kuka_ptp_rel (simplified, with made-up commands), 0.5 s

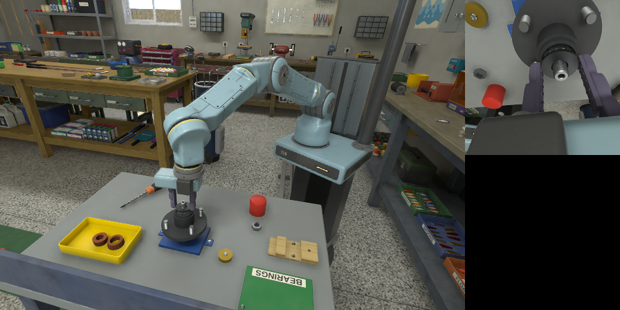R joints -2 63 8 48 -31 81 -52, 755 64 117, 1 0 -100, 61 -79 1, 36. Torso joints 577. Camera 1024 470 505, -63 -63 -46, -72 70 3

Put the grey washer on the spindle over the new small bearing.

PTP_REL {A1 -0.02, A2 -0.31, A3 -0.02, A4 0.33, A5 0.03, A6 -0.20, A7 0.17}
GRIP(50.5)
